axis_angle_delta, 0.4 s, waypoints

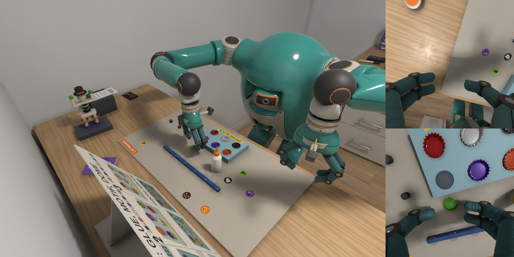R 485 -50 30, -1 0 -100, 23 97 0, 48, tips 0 -33 130, 12 32 131, -12 32 130. L 427 318 118, 0 0 -100, 24 -97 0, 48, tips 0 33 130, 12 -32 131, -12 -32 131. Base. Camera 880 443 557, -51 -63 -59, -75 66 -5

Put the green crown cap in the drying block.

right position: -0.1 0.1 -1.2; rotation: -0.13 -0.77 0.63 0.3; gripper: 4.4; thumb: 0.0 0.3 0.0; index: 0.0 -0.4 0.0; middle: 0.0 -0.3 0.1
left position: 0.0 0.0 0.0; gripper: 4.8; thumb: 0.0 0.0 0.1; index: 0.0 0.0 0.0; middle: 0.0 0.0 0.0
